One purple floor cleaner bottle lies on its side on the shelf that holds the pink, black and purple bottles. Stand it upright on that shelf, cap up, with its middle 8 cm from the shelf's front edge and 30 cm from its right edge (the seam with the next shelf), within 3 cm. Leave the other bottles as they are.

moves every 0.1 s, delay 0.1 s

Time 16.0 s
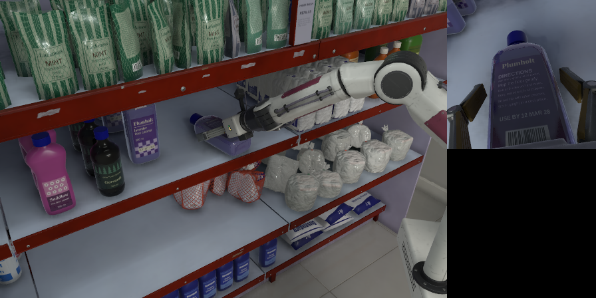C532 R492654526444553564575500566122

hold
R500499500500500500476
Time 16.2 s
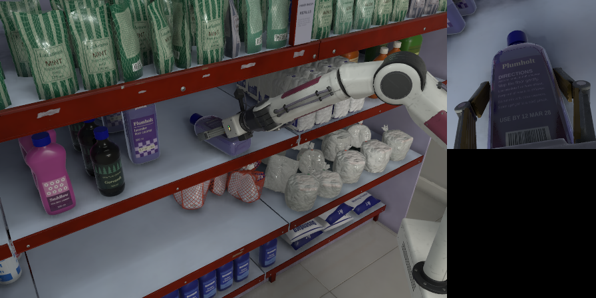C532 R492654526444553564575500566090

hold
hold
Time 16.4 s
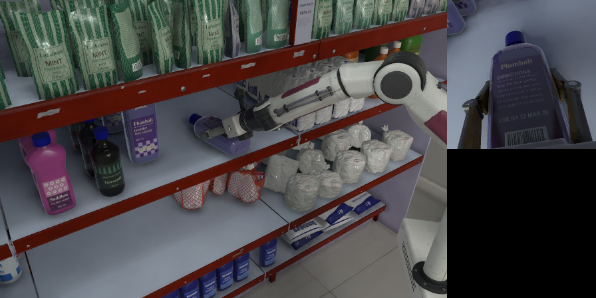C532 R492654526444553564575500566089

hold
hold
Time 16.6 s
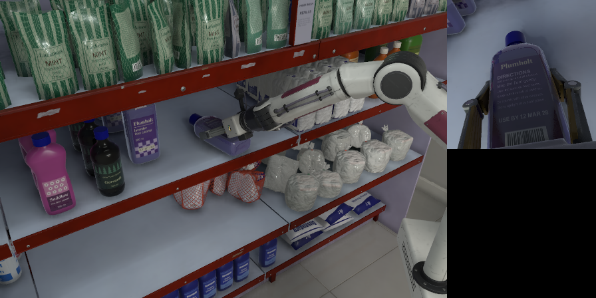C532 R492654526444553564575500566089

R502492497501500502500
R504484495503500503490
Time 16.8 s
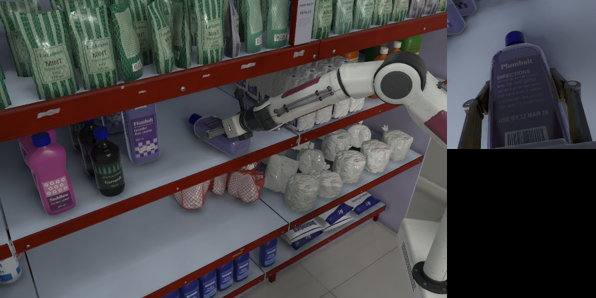C532 R493654526444553564575500566089

R507475492505500505500
R508470490506500505500
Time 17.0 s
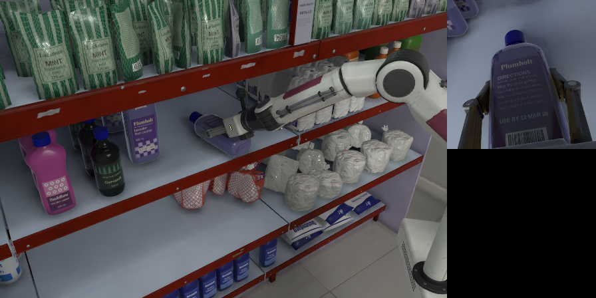C532 R493650525443550565575500566088

R510469487507501506500
R511469485507501506500
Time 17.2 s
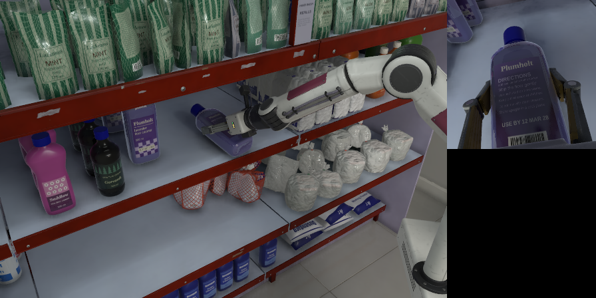C532 R495645523441545567575500566088

R513470481509501507500
R514470476510501508500
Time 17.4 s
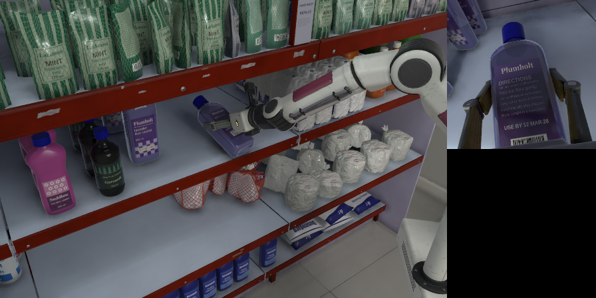C532 R497640520440540569575500566088

R516471471510502509500
R515473469509502508500
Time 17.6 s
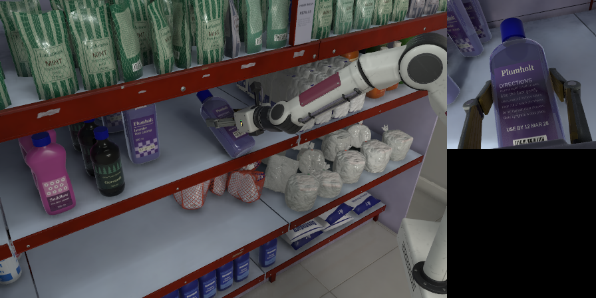C532 R500635515438531572576500565088

R510473471509503508500
R502474475509504508500
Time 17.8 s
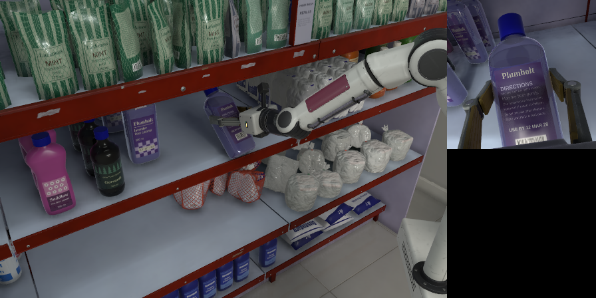C532 R502631510438525574577499564088

R493476482510505509500
R487481487511505509500
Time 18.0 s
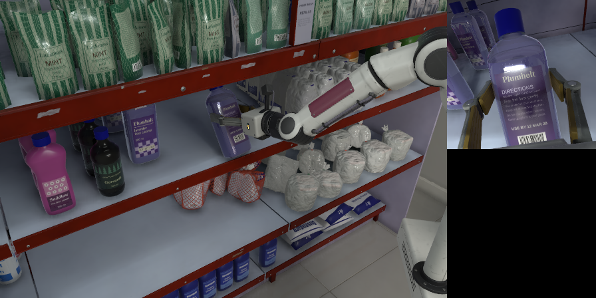C532 R502626506439517577578500562088

R483489491511505508500
R483493492511505508500
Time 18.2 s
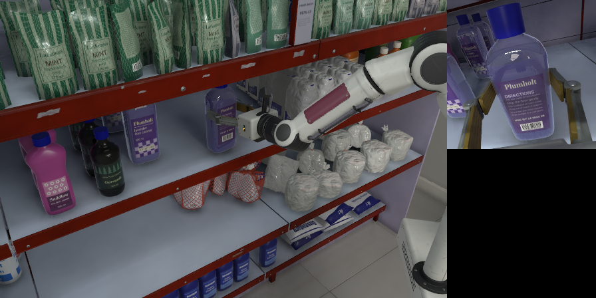C532 R499624504441509580580500559088

R485497493510504507500
R489497494508503506500
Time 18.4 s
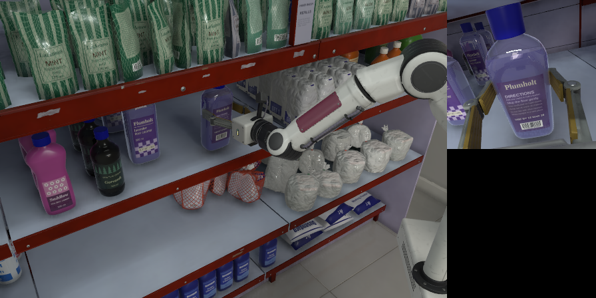C532 R497624503443504582582500557088

hold
R498498498503501502500
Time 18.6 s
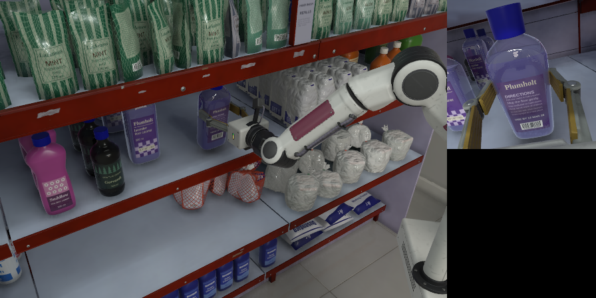C532 R495624502444498583583500556088

R500498500502500501500
hold
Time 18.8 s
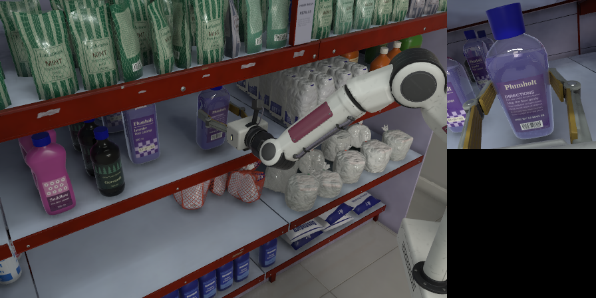C532 R495624502444497583583500556088

hold
R500498500499500499500
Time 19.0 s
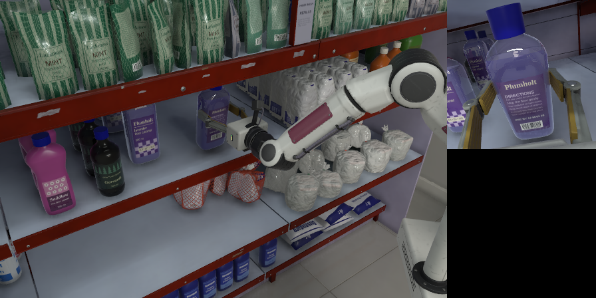C532 R495624502444497583583500556088

R500499500498500498500
R500500500496500498500
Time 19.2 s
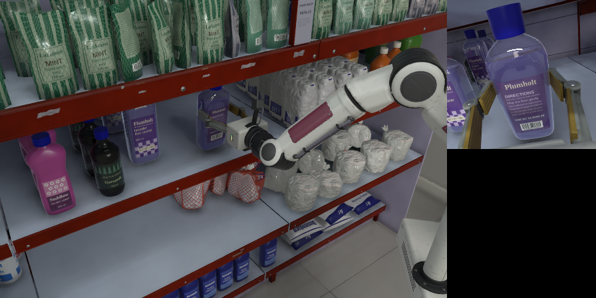C532 R495624502444500583583500556088

R500501500496500498500
R500501500496500498500
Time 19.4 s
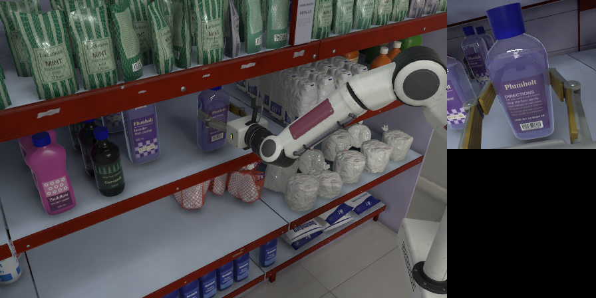C532 R494625502444503583583500556088

R500500500496500497500
R500500499497500498500
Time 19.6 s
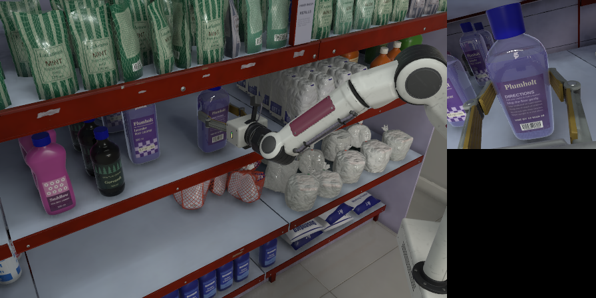C532 R494625502444507583583500556088

R501500499497500498500
R501502499497500498500
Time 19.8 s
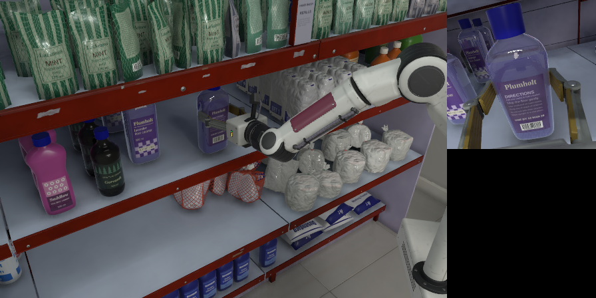C532 R495625502444510583583500556088

R501503500497500498500
R500504500
